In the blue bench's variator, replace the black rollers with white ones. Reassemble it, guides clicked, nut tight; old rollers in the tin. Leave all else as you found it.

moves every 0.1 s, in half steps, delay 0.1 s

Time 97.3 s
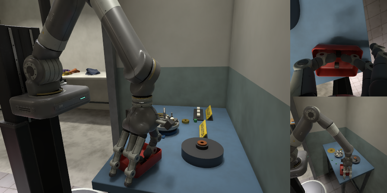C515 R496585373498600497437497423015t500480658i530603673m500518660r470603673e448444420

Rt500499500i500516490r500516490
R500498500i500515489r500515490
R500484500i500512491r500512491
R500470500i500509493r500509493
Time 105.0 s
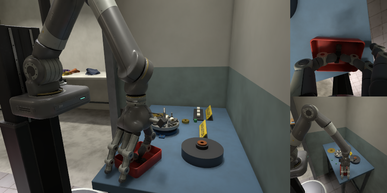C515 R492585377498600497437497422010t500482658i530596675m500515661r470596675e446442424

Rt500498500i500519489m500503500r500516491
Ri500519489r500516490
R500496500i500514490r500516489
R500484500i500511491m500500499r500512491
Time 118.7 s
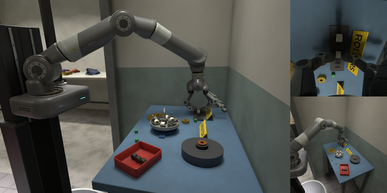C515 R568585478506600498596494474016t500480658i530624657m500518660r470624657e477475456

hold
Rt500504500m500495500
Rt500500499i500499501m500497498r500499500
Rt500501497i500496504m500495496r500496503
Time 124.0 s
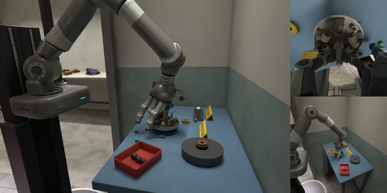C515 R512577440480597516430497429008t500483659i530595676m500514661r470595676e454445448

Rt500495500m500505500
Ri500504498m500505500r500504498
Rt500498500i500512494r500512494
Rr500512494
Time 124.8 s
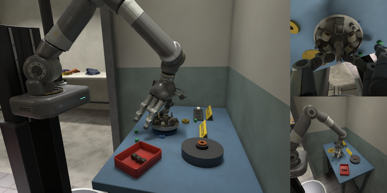C515 R512572441480597516430497429018t500479658i530608669m500520661r470608670e452443448

R522438518497478497500i500514490r500514490
R546442540492454491500i500511491r500511491
R568458562491432489500i500507494r500507494
R583482575490416484500r500504497
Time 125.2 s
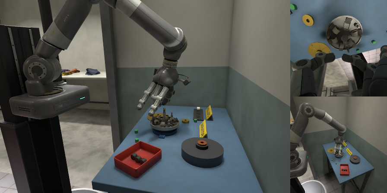C515 R519561447481598507450497413017t500479658i530621660m500519660r470621660e449442452

R588504579494410481500i500502498
R588514577499408479500i500502499
R587522575501410477500
R587530575505410478500
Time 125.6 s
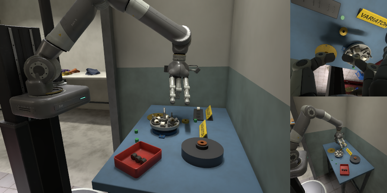C515 R541562465497600495524495403017t500479658i530625657m500519660r470624657e456448458

R585536574509410480500
R587538568513412481500e546546475
R584538565516416482500e554558465
R581540560518422485500e558570464
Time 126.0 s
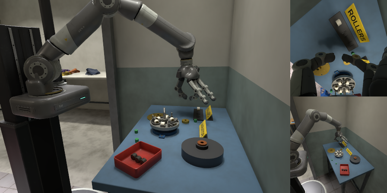C515 R560570482510599506580495440017t500479658i530625657m500519660r470624657e467460455

R568534550514436488500
R546524532511456493500
R524512516508476496500
R509506505505492497500
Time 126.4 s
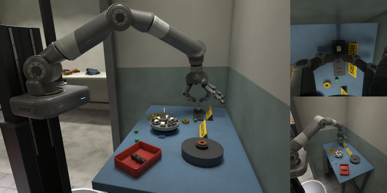C515 R571576490511598517596494472017t500479658i530625657m500519660r470624657e475472451

hold
hold
hold
R497512501496500501500
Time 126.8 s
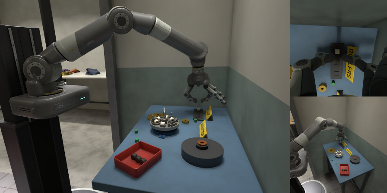C515 R571576490511598518596494472017t500479658i530625657m500519660r470624657e476472451

R497524501489500503500
R499532502491500503500
R500530500495500503500
R499526497497500501500
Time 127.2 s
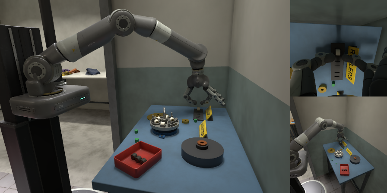C515 R571581490510599513596494472017t500479658i530625657m500519660r470624657e477476454

R500518500
R499510502
R500502500
hold
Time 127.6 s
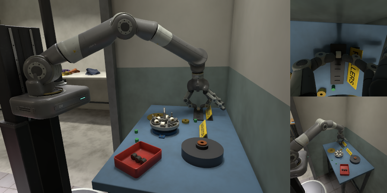C515 R571585490509599512596494472017t500479658i530625657m500519660r470624657e478478455

hold
Rt500505499m500496500
Rm500495500
Rt500505500m500495500
Rt500504500m500495500
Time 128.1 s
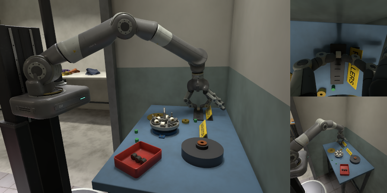C515 R571585490509599512596494472010t500482658i530625657m500515660r470624657e478478455

Rt500499500m500498499
Rt500501498i500497503m500495497r500497502
R500500500i500495504r500496504
R500492500t500503498i500495505m500495498r500494505
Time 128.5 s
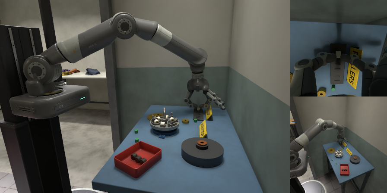C515 R571585490509599512596494472008t500482658i530624658m500514660r470622659e478478455

R499478497500502500500i500495504m500495498r500492506
R493458489500510500500t500504499i500493505m500494498
R482442477502522501500t500505498i500493505m500494497r500493505
R465436453503544503500i500492505m500493497r500492505
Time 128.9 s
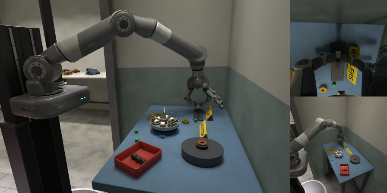C515 R570578489510599512594494467008t500482658i530616664m500513660r470614665e474471454

R447438430507564504500t500506497i500492505m500492496r500492505
R437446416510578503500i500492505m500491496r500492505
R432456411510584503500t500507497i500493504m500490495r500493504
R431468410510586503500t500507496i500492504m500489494r500493504
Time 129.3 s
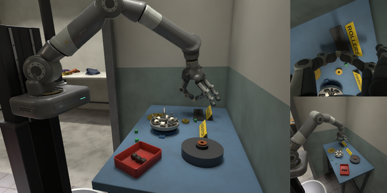C515 R557564470515598511559500419008t500483658i530606670m500513660r470605671e460451448

R429476409510588501500t500508496i500492504m500488494r500493504
R427482407509590499500
R427486407509590499500i500495503r500495502
R427494409508590496500
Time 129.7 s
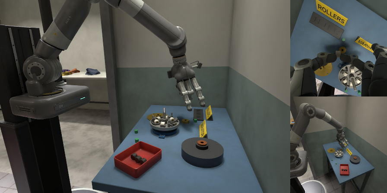C515 R541560450522597506494508400007t500483658i530598674m500513661r470598675e443437447

R430504412506588494500i500497502m500488493r500497501
R434516417504582493500
R443526429502574494500
R463532452501550498500
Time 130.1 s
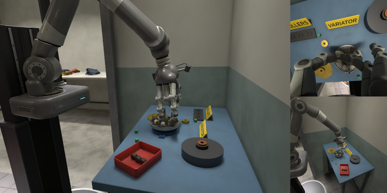C515 R526563431528596494437514424007t500483658i530596676m500513661r470595676e433432449

R482532477498524499500
R494520492
R499506497
hold
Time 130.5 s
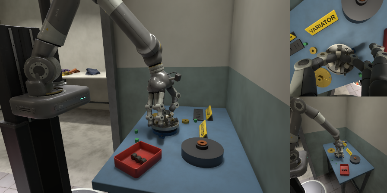C515 R524567428528596491429514431007t500483658i530595676m500513661r470595676e435433450

R502500501500500500500
hold
R499502502
R499512502
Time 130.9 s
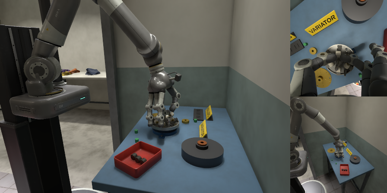C515 R524567428528596491429514431007t500483658i530595676m500513661r470595676e435433451

R502526501
R502532501
R500530500
R498522499
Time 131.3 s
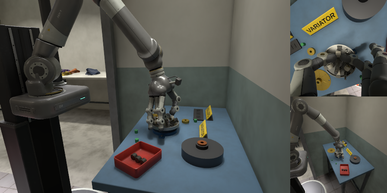C515 R524573428528596491429514431007t500483658i530595676m500513661r470595676e439435451

R500514500
R500508500
R498504499
R497504497
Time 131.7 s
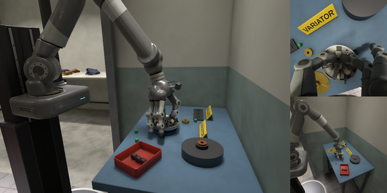C515 R524576428528596491429514431007t500483658i530595676m500513661r470595676e441436451

R497504497499500502500
R498504499493500508500
R501504503484500516500
R505504504482500517500
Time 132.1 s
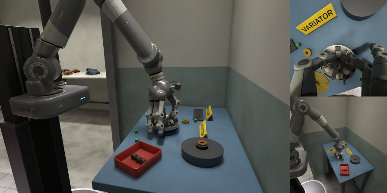C515 R524576428524596488429509430007t500483658i530595676m500513661r470595676e443438456

R504502501485500514500
R503500499
hold
hold
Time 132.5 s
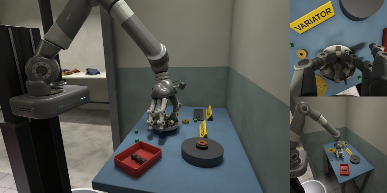C515 R524577428516597479428497430007t500483658i530595676m500513661r470595676e445441461

R500502500
R501504503
hold
hold
hold
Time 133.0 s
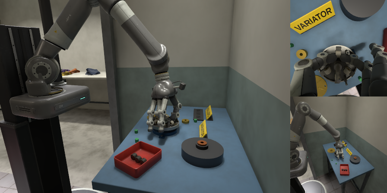C515 R524577429516597479428497430007t500483659i530595676m500513661r470595676e445441462

Rt500504498m500493497
Rt500501500m500499500
Rt500498500m500502500
Rt500497500m500503500
Rt500495500m500505500
hold
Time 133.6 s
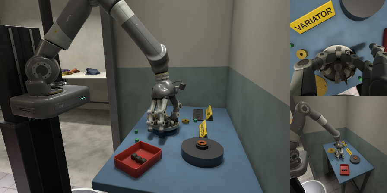C515 R524577429516597479429497430012t500481658i530595676m500516661r470595676e445441462

Rt500496500
R500500500
R500492500
R500476500t500498500
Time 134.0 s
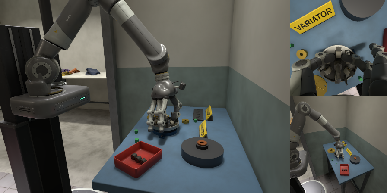C515 R524577429516597480428497430018t500478658i530595676m500518661r470595676e445441462

R499456502499496502500t500500501
R498438506499488502500t500501500i500505497m500501500r500505498
R494436517501468503500i500516491r500517491
R489450532504438506500t500502499i500517490m500500499r500520489
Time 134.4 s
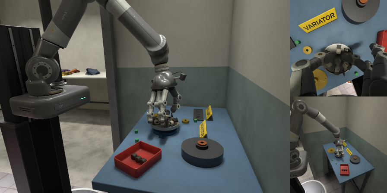C515 R524563432518597483443497418018t500478658i530604671m500519661r470605671e437435459

R488464542504420508500i500516490r500519488
R491482546504414508500i500514490r500514489
R491498547503414509500i500511492r500509492
R491508547501412509500i500509493r500506495
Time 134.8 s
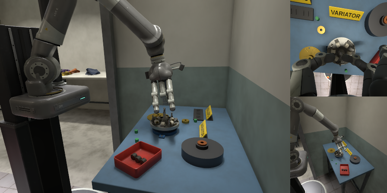C515 R521560442518598497506496400016t500479658i530621660m500518660r470622659e431431450

R490514549501410509500r500504497
R489520553499406510500
R490526558497398510500
R488532563495392509500
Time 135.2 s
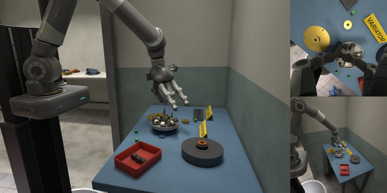C515 R519564453511599505565497424016t500479658i530625657m500518660r470625657e435433446

R487536565494388506500
R487540565492388504500
R485544565491390503500
R486544561489398501500
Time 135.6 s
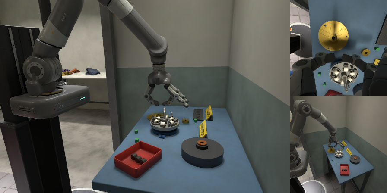C515 R516573468502600504600498501016t500479658i530625657m500518660r470625657e444438447

R489536547494424500500
R493526529496452499500
R496514511499478497500
R499504504500494500500
